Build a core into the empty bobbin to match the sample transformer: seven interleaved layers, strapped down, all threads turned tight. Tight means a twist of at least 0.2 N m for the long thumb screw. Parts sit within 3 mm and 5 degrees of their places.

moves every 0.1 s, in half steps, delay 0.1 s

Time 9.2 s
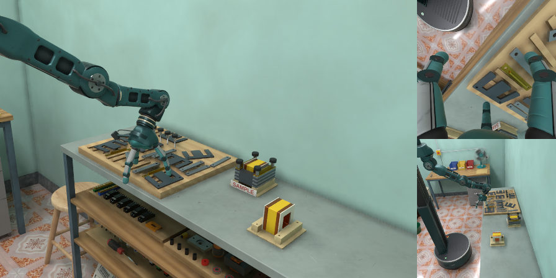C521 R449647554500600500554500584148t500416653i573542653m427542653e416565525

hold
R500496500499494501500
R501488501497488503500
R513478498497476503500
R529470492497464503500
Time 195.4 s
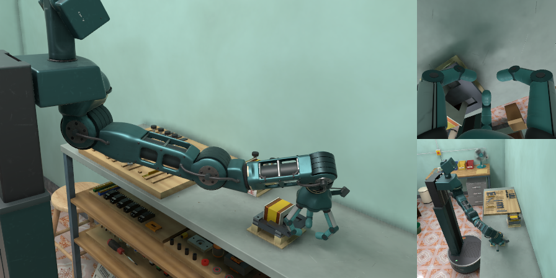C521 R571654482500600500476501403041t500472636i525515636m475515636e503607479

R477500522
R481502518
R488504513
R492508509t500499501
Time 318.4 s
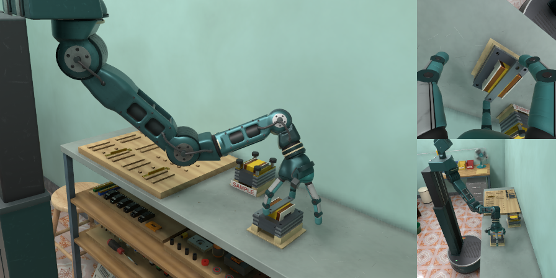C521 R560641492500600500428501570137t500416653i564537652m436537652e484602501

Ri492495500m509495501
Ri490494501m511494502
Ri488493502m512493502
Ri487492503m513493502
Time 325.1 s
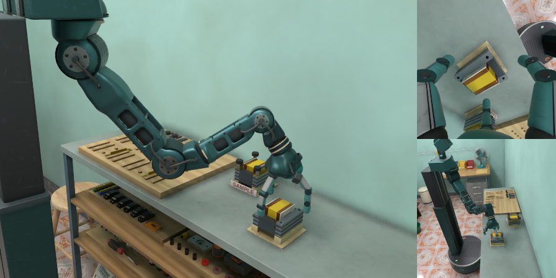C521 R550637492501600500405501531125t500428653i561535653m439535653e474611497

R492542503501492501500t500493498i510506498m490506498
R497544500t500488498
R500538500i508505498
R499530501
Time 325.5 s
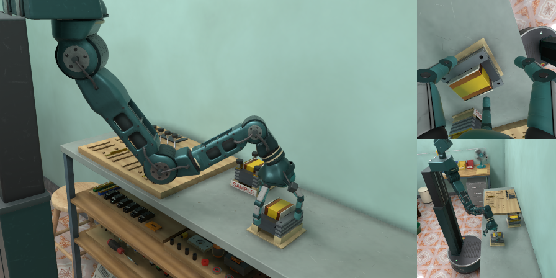C521 R547645493500600500403500523122t500429653i560535653m441534653e469614497

R500518500
R500510500
hold
hold
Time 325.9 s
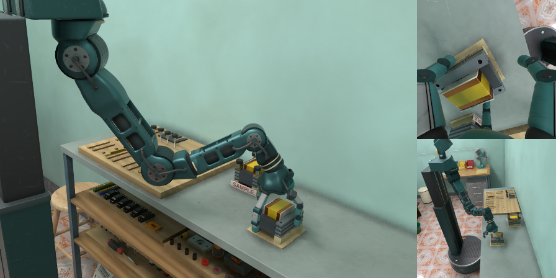C521 R547649493500600500403500523127t500428653i562536652m438536652e468615497

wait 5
R501500499
R503500497
R504500496
R505500494
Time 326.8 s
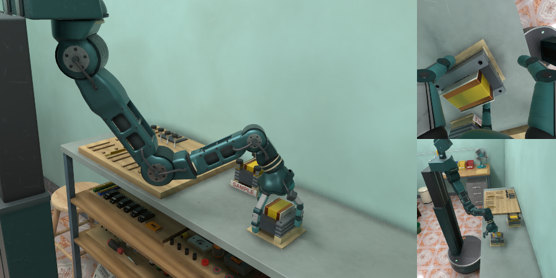C521 R547650492500600500403500524127t500428653i562536652m438536652e468615497

R507500496
R507498496
R505498494
R505498494
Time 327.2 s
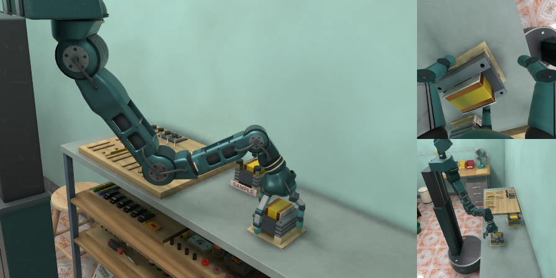C521 R548650491500600500403500523128t500428653i562536652m436537652e469614496

R504500496
Rm503498501
R503500497m504498501
Rm505497501
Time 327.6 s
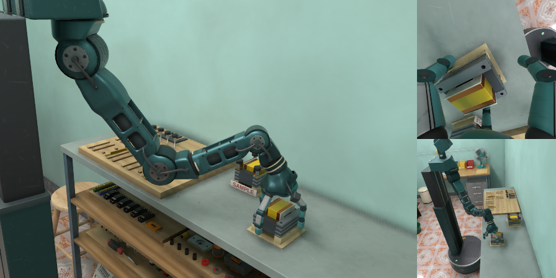C521 R549650491500600500403500523129t500428653i562536652m435538652e469614496

hold
Rm506497501
hold
hold
Rm506497502
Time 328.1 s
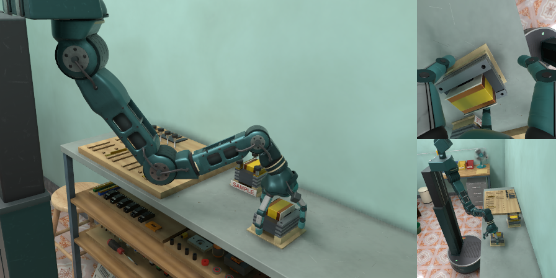C521 R549650491500600500403500523128t500428652i562536652m436537652e470614496

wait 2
Rm506496501
hold
R499498501
R496496504m506496501
R492494506
R489494509
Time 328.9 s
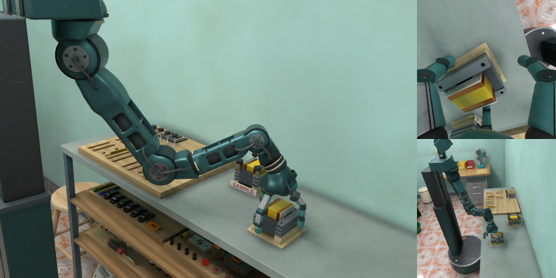C521 R548649491500600500403500523126t500428652i562536652m439535653e469614496

R488496510
R489496512m498501500
R492498509m496502499
R493500507m496503499
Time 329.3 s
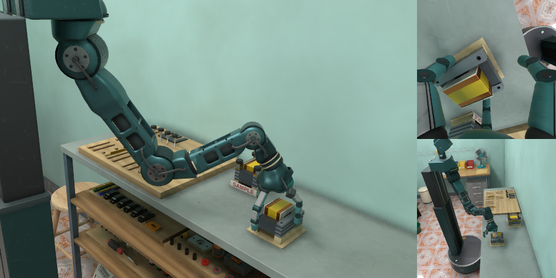C521 R546648493500600500403500524124t500428652i562536652m441534653e468615497

hold
hold
R499500501
hold
R499500501t500502500
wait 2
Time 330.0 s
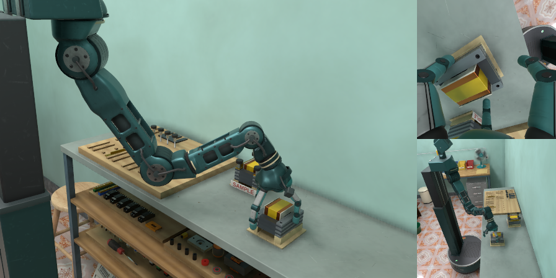C521 R545648494500600500403500524128t500427652i562536652m438536652e467615498

Rt500502501
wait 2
R501498499t500499500i503502500m497502500
R503494497t500493500i507504500m492504500
R505482494t500492500
R505468494
R499454504499498499500t500499500
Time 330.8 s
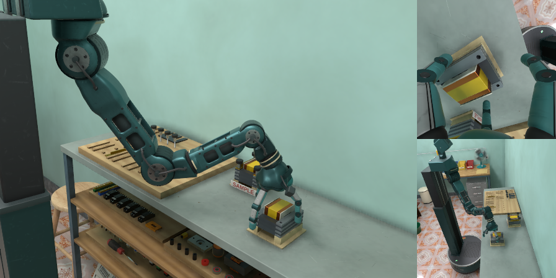C521 R546647493500600500403500524141t500421653i568539652m431540652e468615497

R489446520499496499500
R473452546500492500500
R459462571501488499500
R444478590501484499500
